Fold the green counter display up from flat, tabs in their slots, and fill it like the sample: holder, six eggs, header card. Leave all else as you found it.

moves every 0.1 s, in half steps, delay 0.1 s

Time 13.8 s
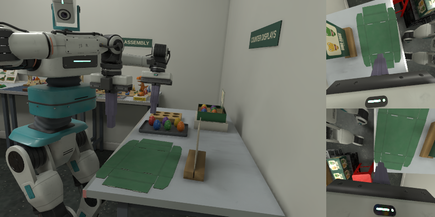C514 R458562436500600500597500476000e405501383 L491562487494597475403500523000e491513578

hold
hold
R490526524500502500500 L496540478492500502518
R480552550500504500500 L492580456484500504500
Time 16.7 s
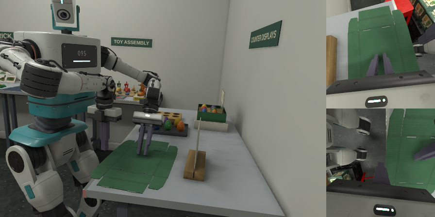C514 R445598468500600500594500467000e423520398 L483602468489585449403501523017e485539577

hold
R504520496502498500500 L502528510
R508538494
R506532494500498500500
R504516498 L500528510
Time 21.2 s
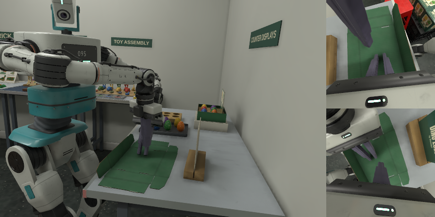C514 R490587458506599508569501428000e430513404 L483602468489585449403501523017e485539577

R544504492500536502500
R544504492498536500500e520492528
R542502490498536500500
R542502490498534500500
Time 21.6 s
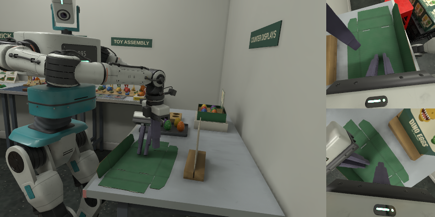C514 R499587456507600505546502411000e434513411 L483602468489585449403501523017e485539577

R542504490498534502500
R544504490498536502500
R544504490498536502500
R544504490498534502500
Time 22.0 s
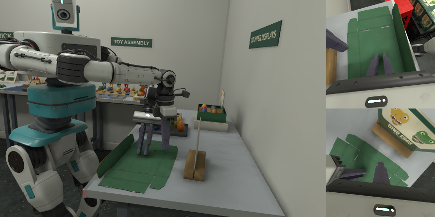C514 R507588454506600503523501403000e437513417 L483602468489585449403501523017e485539577

R544502492500534500500
R540506492500534500500
R530526492498526500500
R520546494498516500500
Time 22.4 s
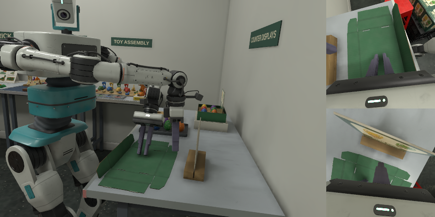C514 R517589452505600500494501400000e443515432 L483602468489585449403501523017e485539577

R512546496
R506534498
R504520500
hold
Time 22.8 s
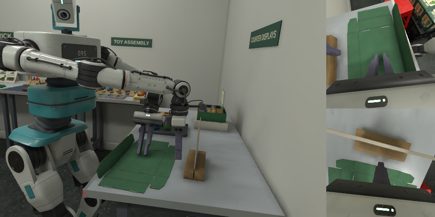C514 R519597452505600500489500401000e443519436 L483602468489585449403501523017e485539577

hold
hold
R504522504 L500528508
R504538508
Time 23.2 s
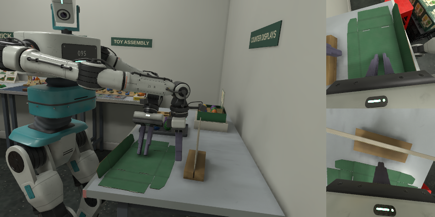C514 R519599452505600499489500401000e443520438 L483602468489585449403501523017e485539577

R504532508500498500500
R502518502
R494510502 L502528508
R488504502 L504528508
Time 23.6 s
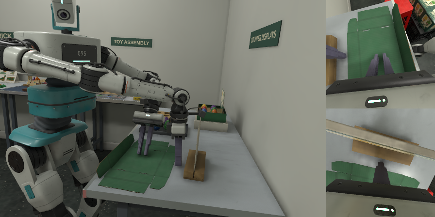C514 R519603453506600499490500400000e443523439 L483602468489585449403501523017e485539577

R486504502 L506528508
R490502502502500502500 L508528506
R492498502512500502500e494494474
R490494502524500502500
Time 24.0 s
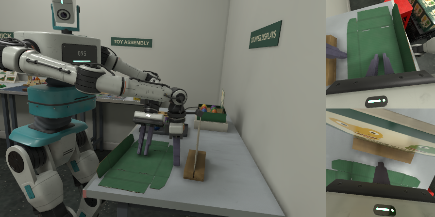C514 R518603454507600501490501401000e442523435 L483602468488585449403500523017e485539577

R490496502530502500500
R490498502530504500500
R490496500522516502500
R498492496512528500500
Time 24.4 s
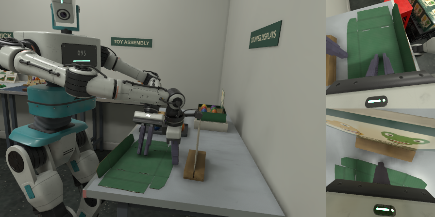C514 R516601454510597522484523404000e438524422 L483602468488586450403500524017e485538577

R496486498506520500500
R492478498
R486474498502494502500 L506528508
R482474498502490502500 L504528508
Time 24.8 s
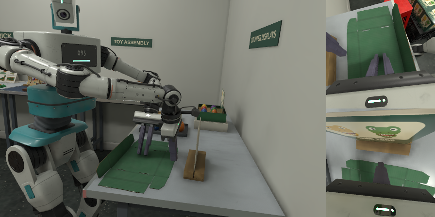C514 R514596454511596524477526406000e435523416 L483602468488585449403500524017e485538577

R478476494500492502500
R472480494500496504500
R466492494502498506500e482488470
R460504494502498506500
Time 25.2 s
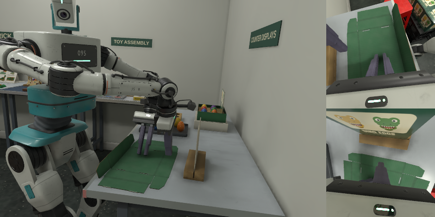C514 R507592453509597525480526405000e432520409 L483602468488585449403500524017e485539577

R458512496502498506500
R458520500 L502528508
R464526502
R472530504500500502500 L500528508
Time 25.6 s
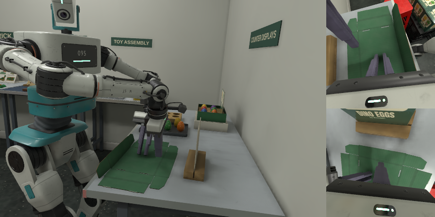C514 R499595452506597525480526405000e428521404 L483602468488585449403500524017e485539577

R482532504
R490530502
R496522500
R502506502
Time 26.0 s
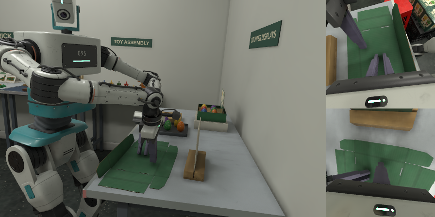C514 R495601453506597525480526405000e425525402 L483602468488585449403501523017e485539577

R518468514
R528434524498500502500
R508434520486498504500
R480452508476494504500e520452514
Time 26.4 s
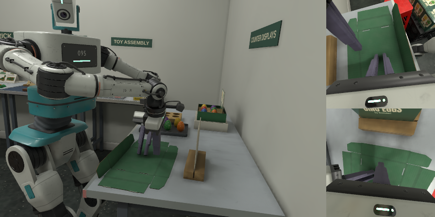C514 R498592456505597523480524405000e428521405 L483602468488585449403501523017e485539577

R482472496482482502500e512464508
R496490486492470500500e508484506 L500524508
R502498482496464500500 L504506506506496500500
R502498482496464500500 L508488502506494500540
